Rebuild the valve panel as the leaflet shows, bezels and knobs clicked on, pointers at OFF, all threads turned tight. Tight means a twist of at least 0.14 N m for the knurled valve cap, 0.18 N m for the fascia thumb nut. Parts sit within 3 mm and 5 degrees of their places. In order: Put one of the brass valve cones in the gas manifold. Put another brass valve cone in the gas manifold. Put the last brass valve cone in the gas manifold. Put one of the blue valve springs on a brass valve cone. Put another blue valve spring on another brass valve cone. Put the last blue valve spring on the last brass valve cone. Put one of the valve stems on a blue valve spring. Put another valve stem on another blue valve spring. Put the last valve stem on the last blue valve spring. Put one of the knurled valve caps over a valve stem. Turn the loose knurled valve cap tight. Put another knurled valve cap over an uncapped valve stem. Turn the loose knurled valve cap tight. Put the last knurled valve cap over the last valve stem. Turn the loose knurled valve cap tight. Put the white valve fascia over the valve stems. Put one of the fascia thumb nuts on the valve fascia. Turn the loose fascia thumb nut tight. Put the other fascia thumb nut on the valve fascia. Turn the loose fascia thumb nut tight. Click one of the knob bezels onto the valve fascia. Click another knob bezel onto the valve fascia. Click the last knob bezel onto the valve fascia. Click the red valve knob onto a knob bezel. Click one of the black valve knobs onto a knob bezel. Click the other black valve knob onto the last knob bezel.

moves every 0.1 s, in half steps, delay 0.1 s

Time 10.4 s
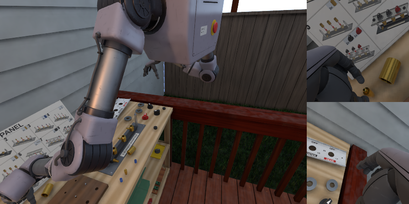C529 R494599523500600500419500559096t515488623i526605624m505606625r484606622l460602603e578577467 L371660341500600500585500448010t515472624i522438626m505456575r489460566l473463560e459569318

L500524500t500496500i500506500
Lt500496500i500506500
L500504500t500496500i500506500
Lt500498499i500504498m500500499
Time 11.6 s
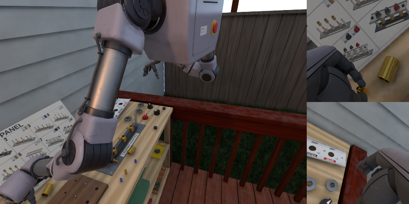C529 R494599523500600500419500559096t515488623i526605624m505606625r484606622l460602603e578577467 L371657342500600500584500446002t514468624i521444626m505456568r489460560l473463555e460568315

L525446566500532498500m500500497r500499497l500499498
L534468590500534498500
L540482603502534498500m500500497l500499498
L541488607502532500500t503489497m500499498r500499499
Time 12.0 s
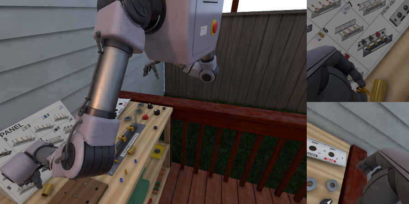C529 R494599523500600500419500559096t515488623i526605624m505606625r484606622l460602603e578577467 L377649359500600499570500429002t514468624i521444626m505456565r488459557l473462552e463568315

L540486605500532500500
L540486605500532500500m500499499r500498499l500499499
L539486607502534498500
L541486607502534498500
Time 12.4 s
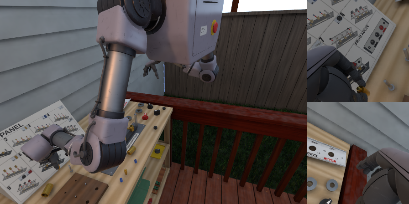C529 R494599523500600500419500559096t515488623i526605624m505606625r484606622l460602603e578577466 L386646380500600500552500414003t514468624i521444626m505455563r488457556l472461551e467575325

L540486605500532500500
L541486607500532500500
L540488605500532498500
L538486602500532498500
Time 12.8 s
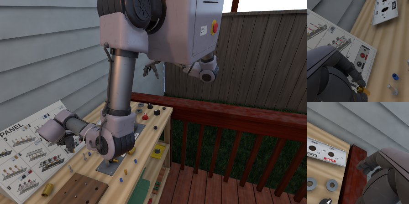C529 R494599523500600500419500559096t515488623i526605624m505606625r484606622l460602603e578577466 L394643401500600500531500405003t514468624i521444626m505455563r488457556l472461551e470581342

L539486607500532500500
L541486609500532500500
L540488605500532498500
L540486603500534498500
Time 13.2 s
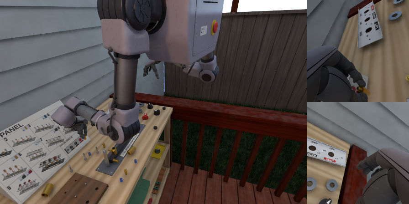C529 R494599523500600500419500559096t515488623i526605624m505606625r484606622l460602603e578577466 L401641420500600500512500401003t514468624i521444626m505455563r488457556l472461551e472582357

L536496590500532500500
L525514564500526500500
L515520536500518500500
L504512513
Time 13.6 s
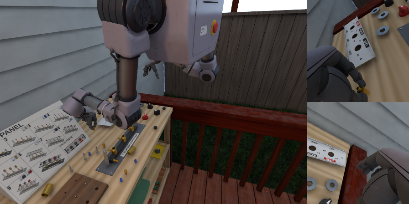C529 R494599523500600500419500559096t515488623i526605624m505606625r484606622l460602603e578577466 L408642437500600500490500401003t514468624i521444626m505455563r488457556l472461551e471581375

hold
hold
Lt504488497l500499500
B497498497
